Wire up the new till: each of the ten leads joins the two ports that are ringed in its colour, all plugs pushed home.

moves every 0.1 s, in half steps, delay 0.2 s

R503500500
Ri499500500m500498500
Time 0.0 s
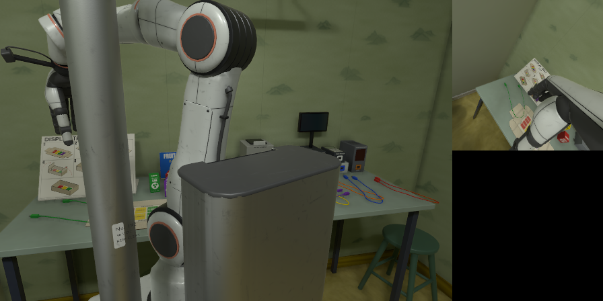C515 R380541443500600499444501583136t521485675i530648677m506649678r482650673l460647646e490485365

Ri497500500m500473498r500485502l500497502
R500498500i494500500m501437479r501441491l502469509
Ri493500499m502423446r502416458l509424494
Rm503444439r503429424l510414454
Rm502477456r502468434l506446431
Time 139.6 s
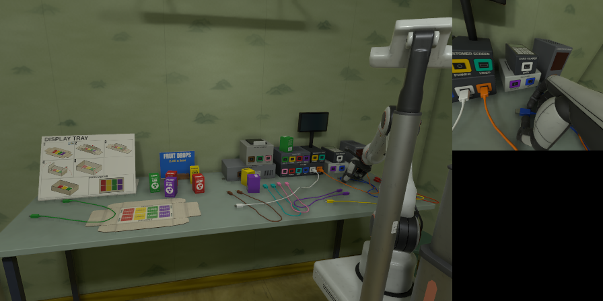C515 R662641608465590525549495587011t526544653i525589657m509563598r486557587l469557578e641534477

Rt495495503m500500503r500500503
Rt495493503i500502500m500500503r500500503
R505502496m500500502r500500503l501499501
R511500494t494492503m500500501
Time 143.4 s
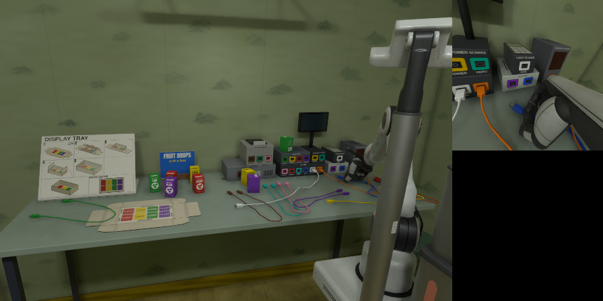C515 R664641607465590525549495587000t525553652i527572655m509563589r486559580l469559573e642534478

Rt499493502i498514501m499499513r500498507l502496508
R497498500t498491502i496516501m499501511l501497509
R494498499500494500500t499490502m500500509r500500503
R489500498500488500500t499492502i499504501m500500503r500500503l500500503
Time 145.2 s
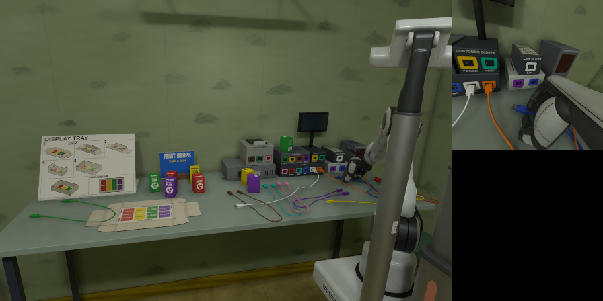C515 R661640607463591520539496592009t524545654i525588657m509562605r486557593l470555585e643535479

R493506508502498499500
R495506506502498499500t500499502
R495508504
R496510501501498502500t500500501
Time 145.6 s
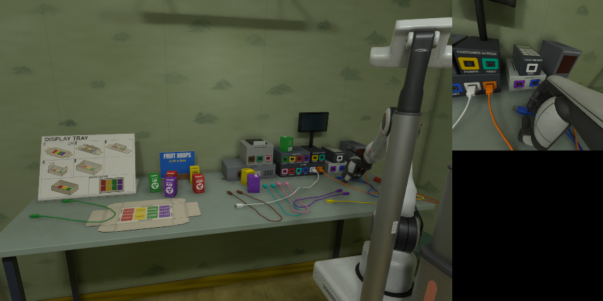C515 R661640609463591520538496592010t524544656i525588657m509562605r486557593l470555585e643535479

hold
R497510500t500500501
Rt499500501
hold
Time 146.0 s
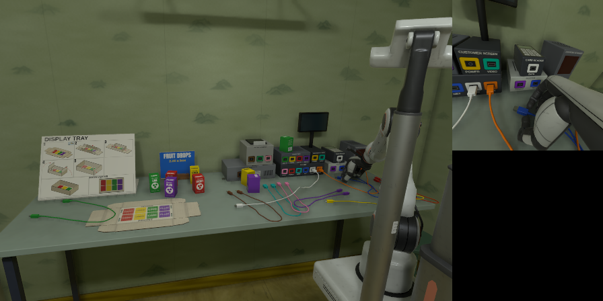C515 R660640609462591519537496593009t525544655i525588657m509562605r486557593l470555585e643536480

Rt499502500i500497500
Rt499504500i500495500
R498508501
Rt499503500i500495500
Rt499502501i501495500
Ri500498500
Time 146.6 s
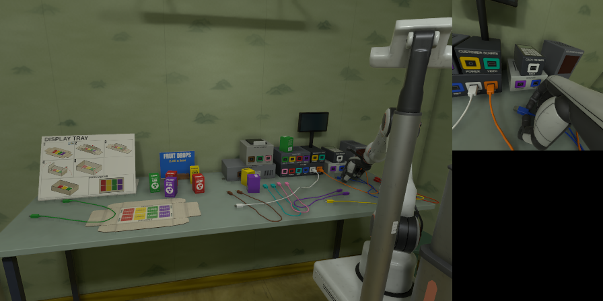C515 R660641609462591519537496593004t525548654i525585657m509562605r486557593l470555585e643536480

Rt500506497i502492495m500500498r500500498l500500498
Rt501516492i503483489m500500495r500500496l501500496
Rt502523488i505476485r500500496
Ri505478487m500500495r500500496l501501496
Rt502524488i505477486m500500496r500500496l501501496
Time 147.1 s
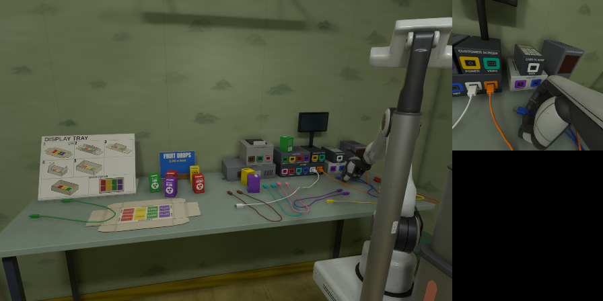C515 R660641609462591519537496593001t526550653i526581656m509562603r486557591l470555583e643536480

Rm500500496r500500496
Rm500500496r500501496l500501497
Rm500500496r499501496l500501497
Rm500500496r499501496l500501497
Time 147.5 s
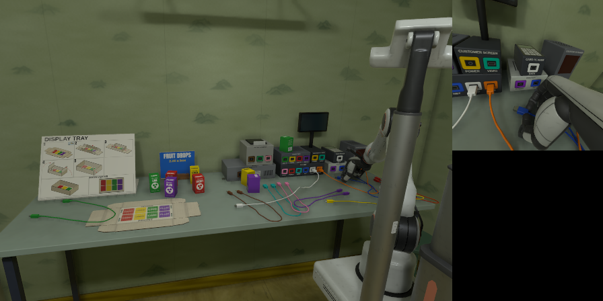C515 R660641609462590519537496593000t526550653i526581656m509562597r486557586l471556578e643536480

R499502498m500500496r499501497l500501497
R496482498500502500500
R490460497500506500500m500501497r500502498l500501498
R476444495497514500500
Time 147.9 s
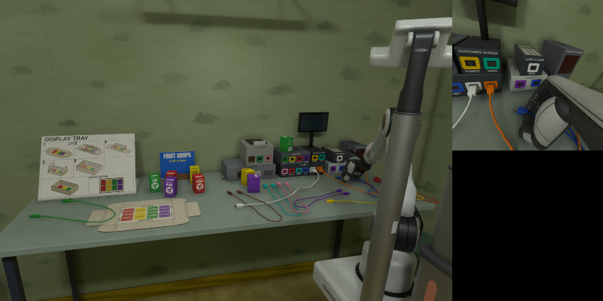C515 R660641609462590519537496593000t526550653i526581656m509562592r486558582l469558574e643536480

R463444491494518502500t502521489i504479487m500502498r500502498l500501499
R457450490494520502500t503524488i505476486r499502499
R463466491496522501500m500501500
R466482491497522500500
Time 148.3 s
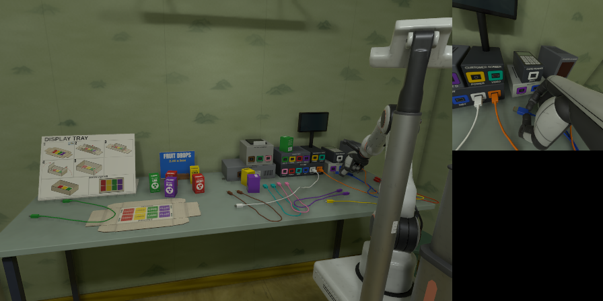C515 R655631608463591521545498589001t525550653i526581656m509563589r486560580l469559573e638532474

R468490491497522500500
R470492493498522501500
R470496493500520500500
R470498493500520500500
